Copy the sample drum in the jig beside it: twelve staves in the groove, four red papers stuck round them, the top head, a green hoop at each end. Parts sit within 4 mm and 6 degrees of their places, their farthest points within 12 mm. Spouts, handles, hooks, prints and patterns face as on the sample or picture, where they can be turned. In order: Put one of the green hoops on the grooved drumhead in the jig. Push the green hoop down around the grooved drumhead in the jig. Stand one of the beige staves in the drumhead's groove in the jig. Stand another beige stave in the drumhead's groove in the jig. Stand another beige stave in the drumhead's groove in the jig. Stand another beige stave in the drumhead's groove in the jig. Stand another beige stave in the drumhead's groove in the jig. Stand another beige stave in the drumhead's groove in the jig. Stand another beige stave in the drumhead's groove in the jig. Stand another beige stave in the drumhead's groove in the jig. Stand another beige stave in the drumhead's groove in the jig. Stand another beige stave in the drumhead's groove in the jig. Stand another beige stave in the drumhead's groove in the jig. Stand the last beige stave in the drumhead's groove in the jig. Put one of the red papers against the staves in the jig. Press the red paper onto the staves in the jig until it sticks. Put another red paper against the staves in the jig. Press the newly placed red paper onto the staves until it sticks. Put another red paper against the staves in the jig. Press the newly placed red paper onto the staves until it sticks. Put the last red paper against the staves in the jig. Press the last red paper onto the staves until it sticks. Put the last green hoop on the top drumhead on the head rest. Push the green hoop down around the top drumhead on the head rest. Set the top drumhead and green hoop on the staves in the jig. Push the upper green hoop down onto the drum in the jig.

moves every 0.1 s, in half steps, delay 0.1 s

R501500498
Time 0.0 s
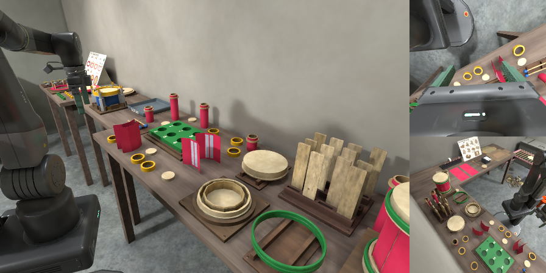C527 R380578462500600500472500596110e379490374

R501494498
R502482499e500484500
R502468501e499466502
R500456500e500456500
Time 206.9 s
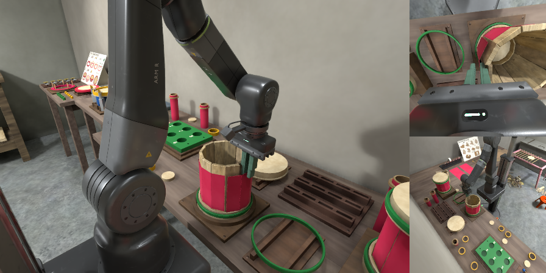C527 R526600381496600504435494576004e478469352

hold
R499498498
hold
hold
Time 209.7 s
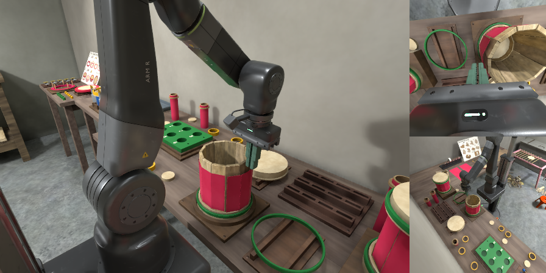C527 R528590379497600504435495576004e473467346

hold
hold
hold
hold
R494500507498500499527
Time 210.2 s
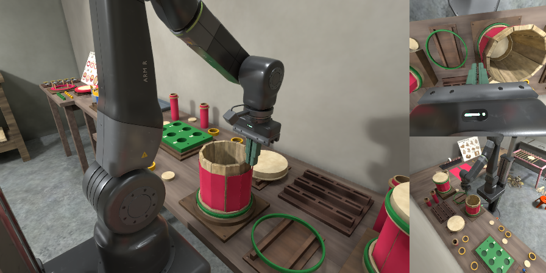C527 R528590379497600504435495576004e471467345

R488498513497500497500
R482498518495500495500
R482502518495500495500
R488522511497500497500
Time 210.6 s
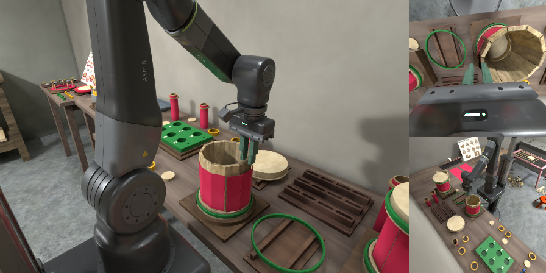C527 R525590382499600501435499576027e470467345

R496542505
R500556500
R500560500
R495562503
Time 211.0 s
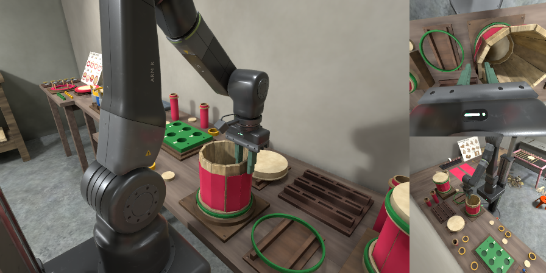C527 R525599383500600500435500576031e474468351

R494558507
R495536505
hold
hold
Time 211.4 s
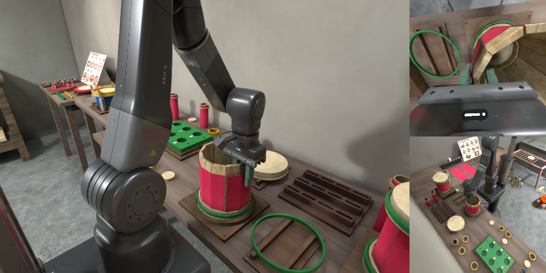C527 R524609385500600500435500576031e482471360

hold
R501500498500500500477
hold
hold
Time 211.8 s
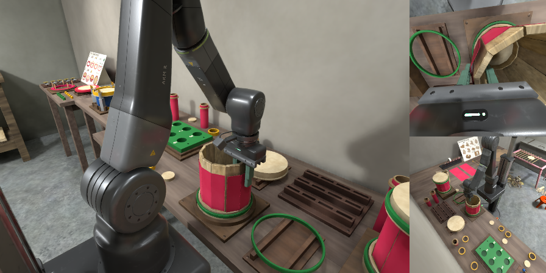C527 R524609384500600500435500576030e482471360

R498498499
hold
hold
R498500499502500501500
R498500501503500503500
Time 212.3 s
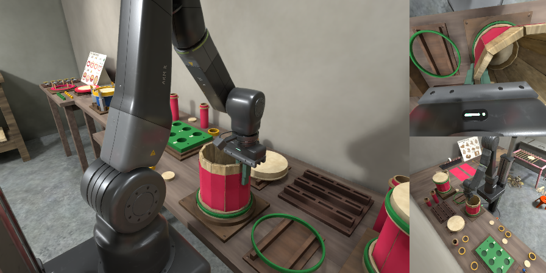C527 R524609384500600500435500576009e482471360

R498498501505500505500
R498498501507500506500
R497498503507500504500
hold
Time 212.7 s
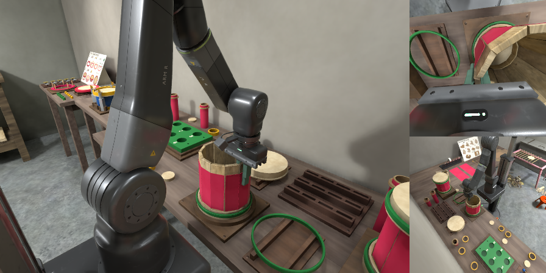C527 R524609384498600502435497576009e482471360

hold
R498500499500500500500
hold
hold
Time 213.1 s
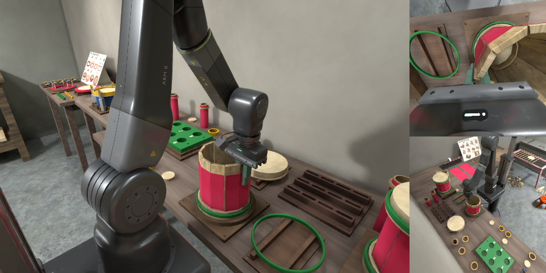C527 R524609384498600502435498576009e482471360

hold
R498498501502500501512
hold
hold
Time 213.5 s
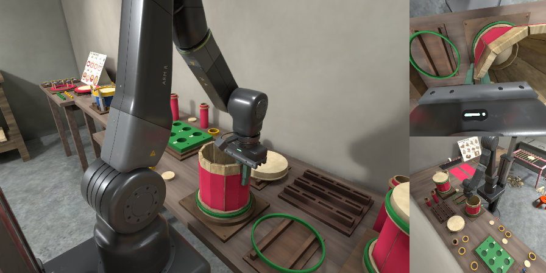C527 R524609384498600502435497576009e482471360

R500500500
hold
hold
hold
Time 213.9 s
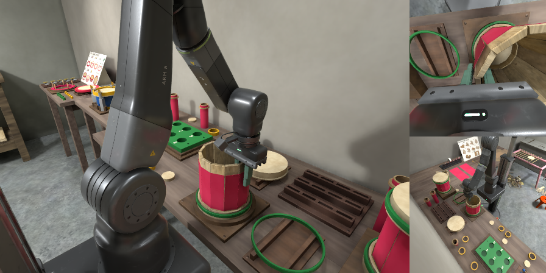C527 R524609384498600502435497576021e482471360

hold
R498486501
R498474501
R501460498499498498500
R501452496495498496500
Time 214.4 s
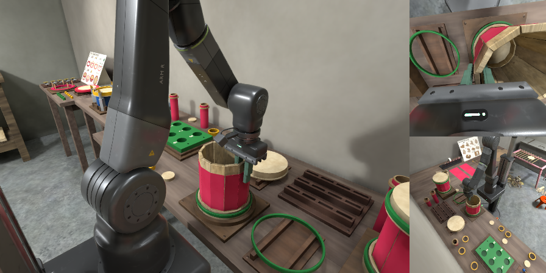C527 R524605384498600502435497576021e480470357

R498452499
R495462505
R494474507
R494482507
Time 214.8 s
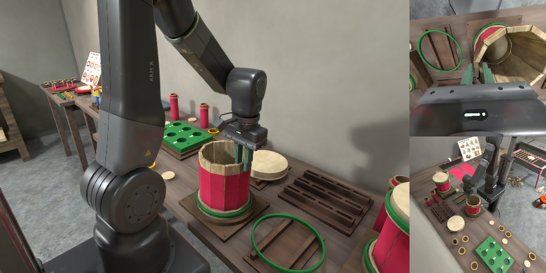C527 R523596385500600500434499576021e474468351

R497482503
R500478500
R501470498
R498460499
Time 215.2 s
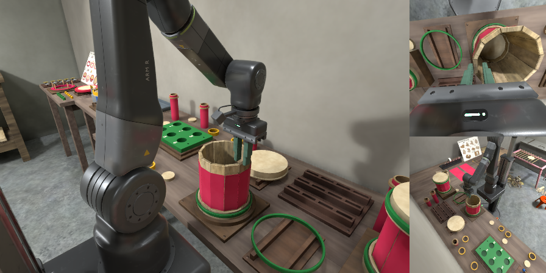C527 R523592385499600500435499576021e471467348

R492454506
R482456518
R466466538
R454476551
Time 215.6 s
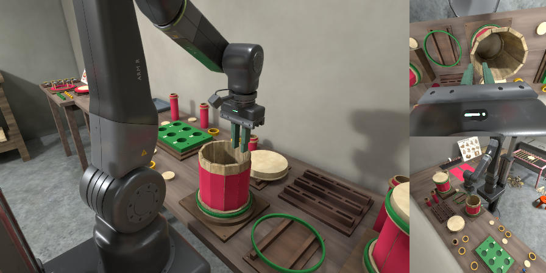C527 R520582388500600500435500576021e466466342

R455484548
R467490536
R482494518
R495498505500500500500
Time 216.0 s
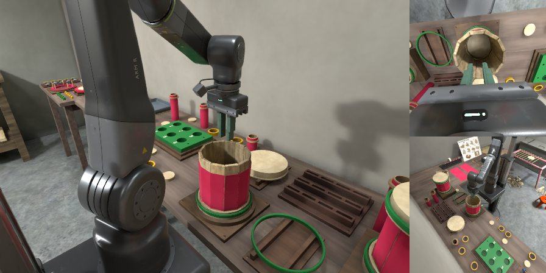C527 R512579398500600500434500576021e463466341

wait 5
R501500498
hold
hold
hold
R527506485500522500500
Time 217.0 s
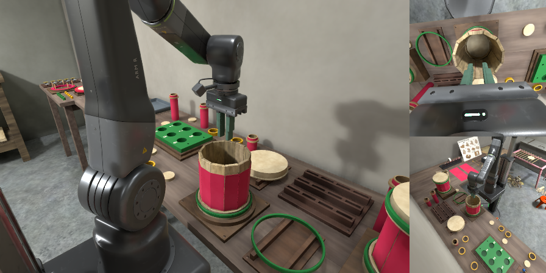C527 R512579398500600500434500576021e463466341

R559514469500548500500
R585520456500568500500
R600522449500580500500
R606524443500588500500
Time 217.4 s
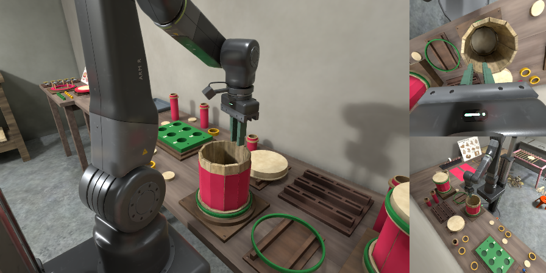C527 R523582392499600500461500592021e467467344

R608526441499590498500
R608530441499588498500
R605540445499586498500
R596560448500578500500
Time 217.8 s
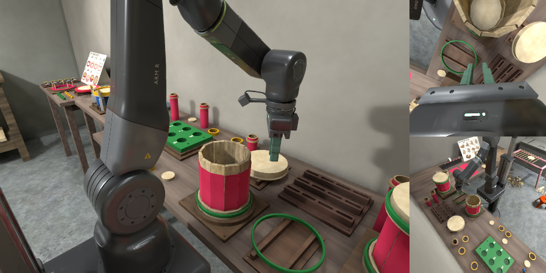C527 R546588380499600500525500597021e482469351

R583578457500568500500
R561594467499552498500
R539600480499534498500
R520586489499516498500
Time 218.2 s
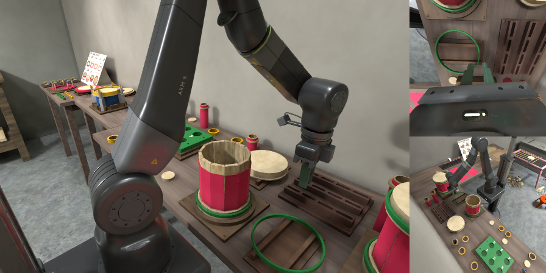C527 R564604370499600500569500572021e503477356

R507562496501506498500
R499532498501502498500
hold
hold
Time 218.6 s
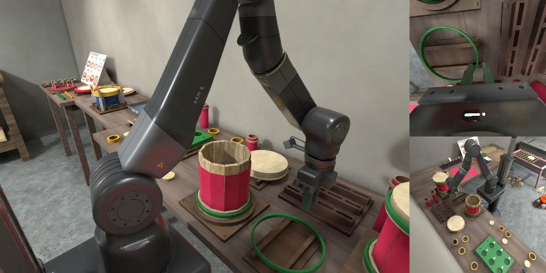C527 R567618369500600500575500566021e513484360

hold
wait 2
R498498501
R496498501
hold
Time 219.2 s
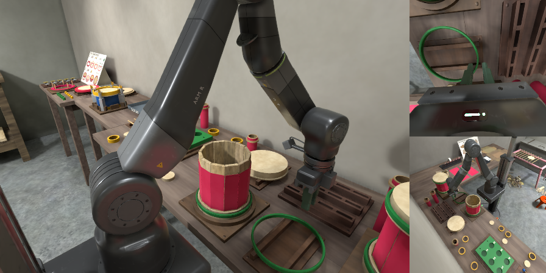C527 R567618369500600500575500566021e513484361

hold
hold
R498534499
R498570501
R498576501
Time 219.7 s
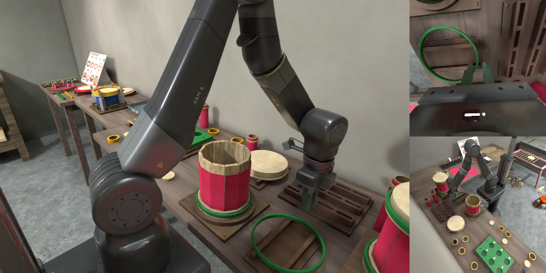C527 R566621369500600500575500566021e515486362

R498560499
R498532499
R498510499
R498498499
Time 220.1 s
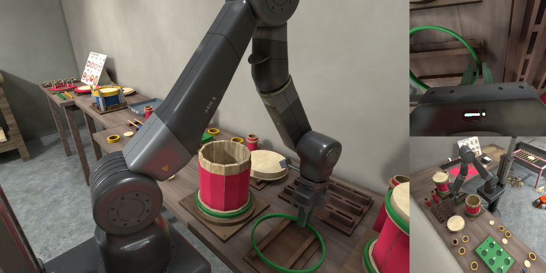C527 R567634369500600500575500566021e523493366

hold
hold
hold
R498498499500500500479
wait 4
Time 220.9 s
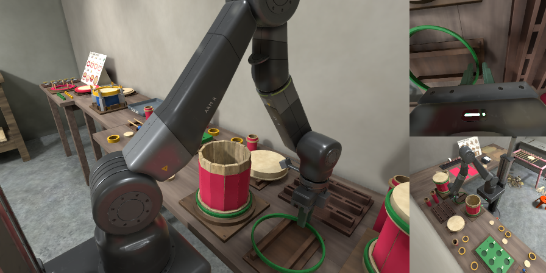C527 R566634369500600500575500566021e523493366

hold
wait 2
R498496499
R498488499
R500476506
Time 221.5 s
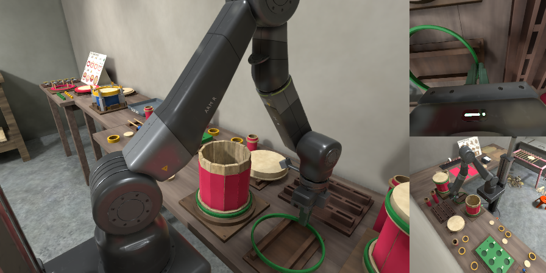C527 R567634369500600500575500566005e523493366

R503460520
R512456545501500498500
R520462576
R527474601502500499500
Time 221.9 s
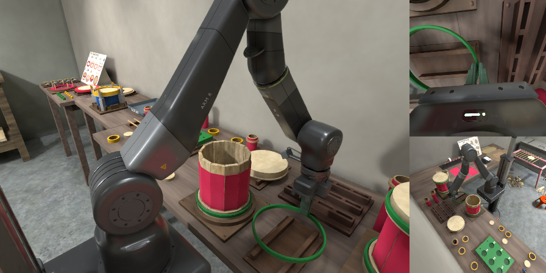C527 R568627374500600500575499566005e519490366

R529484616503500497500
R524490621505500495500
R515490623
R507488623503500497500
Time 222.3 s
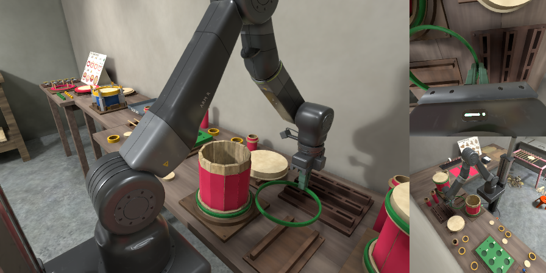C527 R574623398502600502575497566005e517493376

R498488624504500495500
R490490624505500495500
R486490623
R483490620503500497500
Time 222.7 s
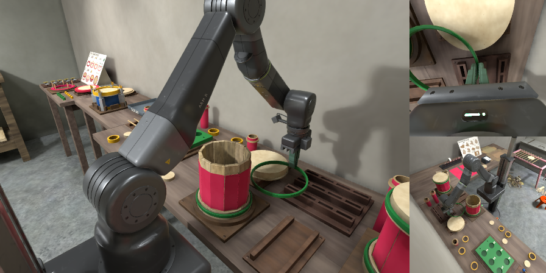C527 R574621426505600504575493566005e513498388

R480490615503500497500
R480490598505498497500
R484494572
R488496542502500499500
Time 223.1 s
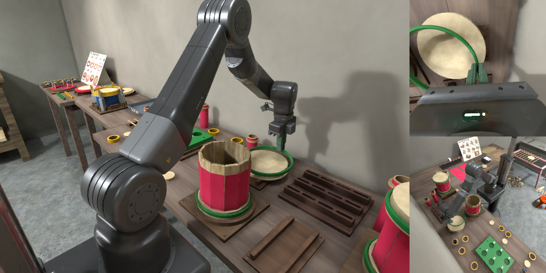C527 R570619450507600506575491566005e509504399

R496496515
hold
hold
hold
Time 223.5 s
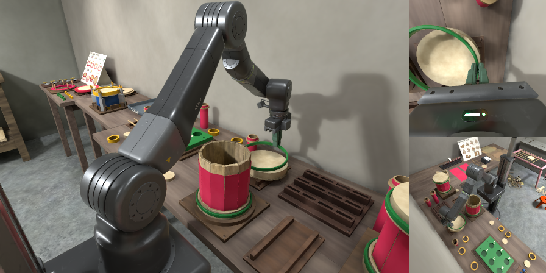C527 R569619456508599507574490566005e508506402

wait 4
R506500502504500495500
R513500506509500492500
R509500505510500488500
R506500502510500488500
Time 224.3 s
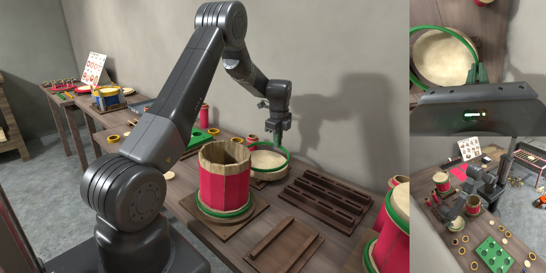C527 R570619457511599510574486566005e508506402

R501504502
R503512503500500500500
R502516501497500503500
R502512499497500503500
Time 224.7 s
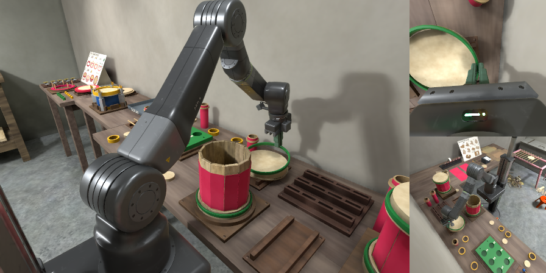C527 R571620458516598513573479565005e508505402

R501504498499500502500
hold
hold
R498500499500500500510
